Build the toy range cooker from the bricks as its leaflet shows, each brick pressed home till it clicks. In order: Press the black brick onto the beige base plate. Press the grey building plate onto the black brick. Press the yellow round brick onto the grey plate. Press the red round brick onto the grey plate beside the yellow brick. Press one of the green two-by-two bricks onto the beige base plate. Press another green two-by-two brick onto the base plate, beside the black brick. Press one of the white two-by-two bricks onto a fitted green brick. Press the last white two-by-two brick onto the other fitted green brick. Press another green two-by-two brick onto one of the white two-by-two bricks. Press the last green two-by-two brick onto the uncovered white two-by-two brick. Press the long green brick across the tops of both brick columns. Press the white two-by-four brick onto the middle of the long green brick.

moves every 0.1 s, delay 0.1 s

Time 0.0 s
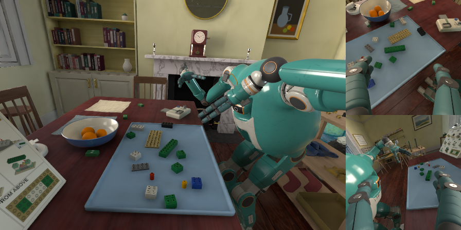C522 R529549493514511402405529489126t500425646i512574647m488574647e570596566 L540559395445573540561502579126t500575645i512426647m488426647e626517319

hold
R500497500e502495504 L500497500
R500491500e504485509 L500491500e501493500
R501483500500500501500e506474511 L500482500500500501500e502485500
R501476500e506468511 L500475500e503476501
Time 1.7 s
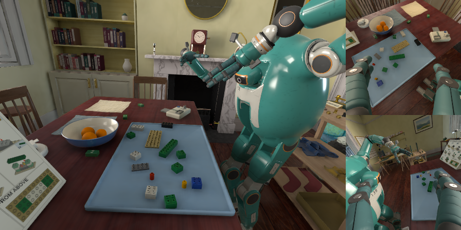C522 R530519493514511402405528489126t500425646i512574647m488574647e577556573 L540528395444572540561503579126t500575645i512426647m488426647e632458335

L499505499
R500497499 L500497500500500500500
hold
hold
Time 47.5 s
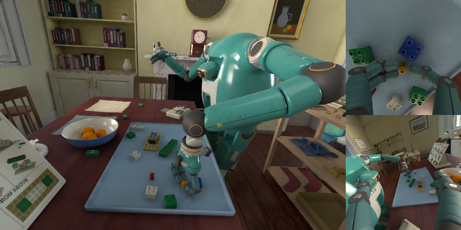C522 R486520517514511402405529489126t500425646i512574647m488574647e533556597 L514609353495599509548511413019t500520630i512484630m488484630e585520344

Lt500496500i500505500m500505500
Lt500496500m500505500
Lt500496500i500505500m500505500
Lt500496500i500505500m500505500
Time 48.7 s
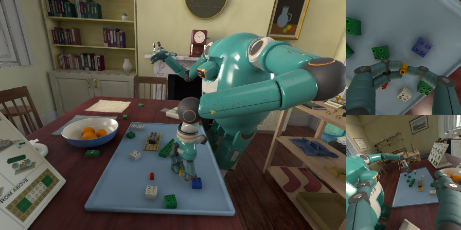C522 R486520517514511402405529489126t500425646i512574647m488574647e533556597 L509600363498599511548510413006t500514629i512490630m488491630e580520344

L475494548502500496500
L475496548502500496500i500504498
L475496548503500496500
L475496547503500496500m500504498
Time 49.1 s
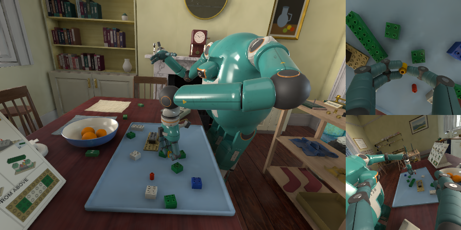C522 R486520517514511402405529489126t500425646i512574647m488574647e533556597 L499597384504599514549510414006t500514629i512490630m488491630e565527350

L475497548502500496500t500496498
L475497548502500496500
L475496547502500496500
L476496545502500496500
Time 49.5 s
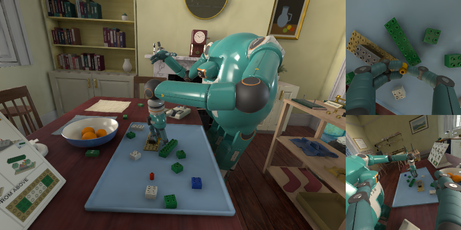C522 R486520517514511402405529489126t500425646i512574647m488574647e533556597 L488596404511598517550510414006t500514629i512490630m488491630e548533360

L478497543502500497500e466504527
L482500537502500498500e472502525
L485501530501500498500
L489504520501500499500t500495498
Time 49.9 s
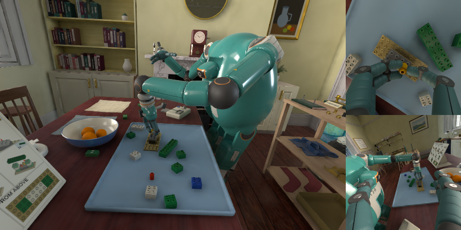C522 R486519517514511402405529489126t500425646i512574647m488574647e533556597 L480595421515597520550510414006t500514629i512490630m488491630e536535372

L494508511
L498507504
L499505501
L500503500
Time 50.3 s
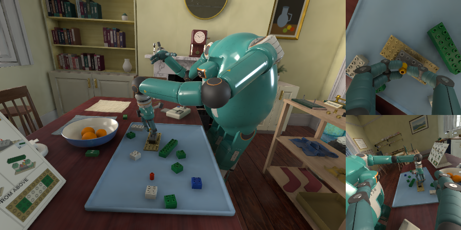C522 R486520517514511402405529489126t500425646i512574647m488574647e533556597 L478598424515597520550510414006t500514629i512490630m488491630e534536375

L500502500
hold
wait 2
Lt500493496i500507497m500506497
L501501501501501500500t500491495i500508496m500508496
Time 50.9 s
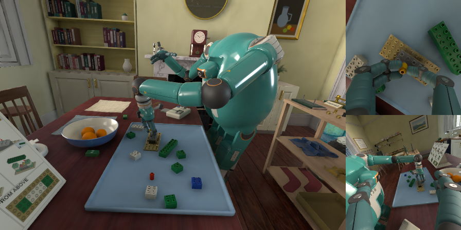C522 R486520517514511402405529489126t500425646i512574647m488574647e533556597 L478599424515597520550510414006t500514629i512490630m488491630e534537375

L501502501i500509496
L500503500i500509495
L500502500
L501501501
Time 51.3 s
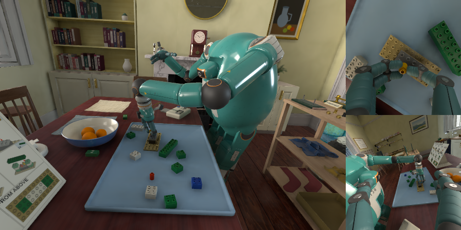C522 R486520517514511402405529489126t500425646i512574647m488574647e533556597 L478599424515597521549511414005t500514629i512490631m488492631e534537375

L502501501
L502501501499500501500
L502501501497500506500
L502500501494500511500
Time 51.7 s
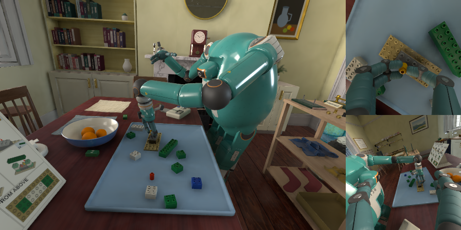C522 R486520517514511402405529489126t500425646i512574647m488574647e533556597 L479600424512597519549511414005t500514629i512490631m488492631e535537374

L503500501493500513500
L502501501494500513500
L501504501496500508500
L501507500
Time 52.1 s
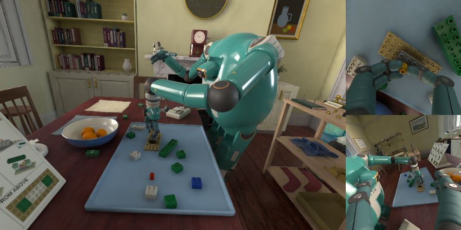C522 R486520517514511402405529489126t500425646i512574647m488574647e533556597 L479600424495599510547512413005t500514629i512490631m488492631e539538370

L500508500
L500509500
hold
hold
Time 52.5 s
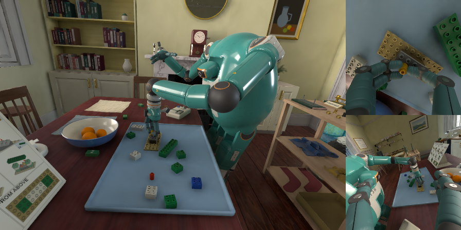C522 R486520517514511402405529489126t500425646i512574647m488574647e534556597 L479601425494599510547512412005t500514629i512491630m488492630e539538370

L500502499
L500496499
L500495500
hold
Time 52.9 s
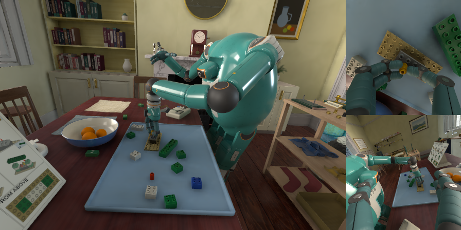C522 R486520517514511402405529489126t500425646i512574647m488574647e533556597 L479600424495599510547511412005t500514629i512490631m488492631e539538370

hold
L500500500
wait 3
L500503500t500495498i500505498m500504498
L500505500t500501500i500501500m500501500
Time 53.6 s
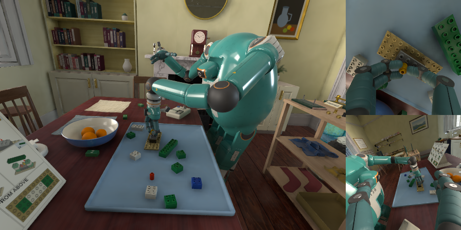C522 R486520517514511402405529489126t500425646i512574647m488574647e533556597 L479600424495599510547511413005t500514629i512490631m488492631e539538370

Lt500502500i500498500m500498500
Lt500503500i500497500m500497500
L500499500t500504500i500495500m500495500
L500496500t500507500i500490500m500489500
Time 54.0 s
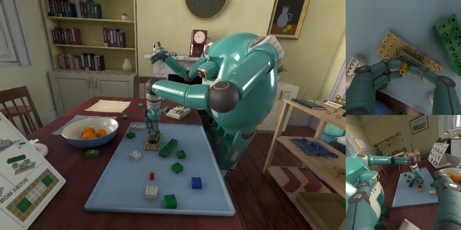C522 R486520517514511402405529489126t500425646i512574647m488574647e533556597 L479601424495599510547511412009t500516629i512489631m488490631e539538370

L500490500t500509500i500487500m500485500
L500486498i500490500m500489500
L501485489500504500500
L502488477500509500500t500501500
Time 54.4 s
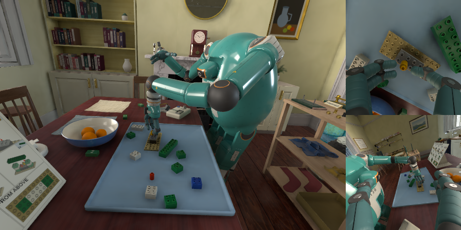C522 R486520517514511402405529489126t500425646i512574647m488574647e533556597 L479596424495599510547511412030t500525629i512477631m488477631e539535369

L502494464500513500500
L503501455500516500500
L504505452500518500500
L503505453500519500500
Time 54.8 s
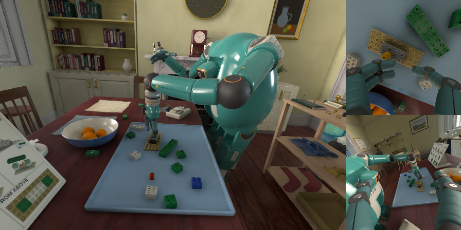C522 R486520517514511402405529489126t500425646i512574647m488574647e533556597 L481595408497599511527511405032t500525629i512476631m488476631e546531361

L503505453500519500500
L503505452500518500500
L503505452499518500500
L504505452499519500500
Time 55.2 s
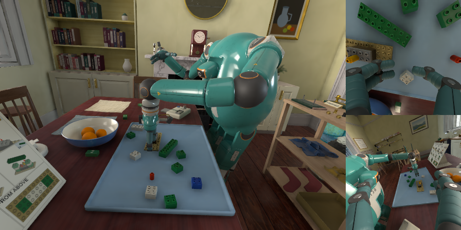C522 R486520517514511402405529489126t500425646i512574647m488574647e533556597 L482597387500599512501512401032t500525629i512476631m488476631e552528356

L504505454500519500500
L503505455500518500500
L503506461499515501500
L502507468499513501500
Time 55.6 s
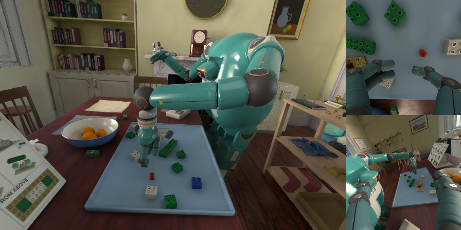C522 R486520517514511402405529489126t500425646i512574647m488574647e533556597 L484599368503599511474512404032t500525629i512476631m488476631e555526354

L502508478499509500500
L501509488499505500500
L500508495
L500506499500501500500
